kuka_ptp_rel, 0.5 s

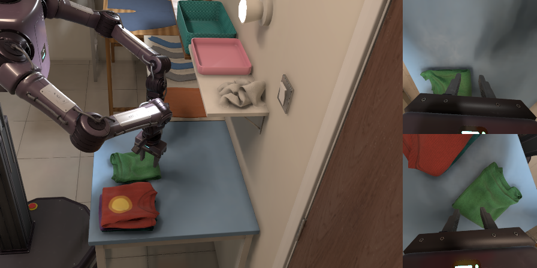R joints 58 32 -80 78 -72 -16 74, 483 -125 87, -4 15 -99, -81 57 12, 48. L joints 63 20 -84 67 -68 -11 40, 514 39 97, -3 -23 -97, 100 -1 -2, 42. Torso joints 830. Base. Camera 407 -1314 1203, 17 76 -63, 99 -15 9

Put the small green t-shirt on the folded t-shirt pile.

R: PTP_REL {A1 2.06, A2 -1.51, A3 -2.57, A4 -7.00, A5 1.60, A6 6.69, A7 -21.69}
R: GRIP(45.2)
L: PTP_REL {A1 -0.26, A2 -6.97, A3 -0.95, A4 -8.91, A5 -0.43, A6 2.17, A7 -1.56}
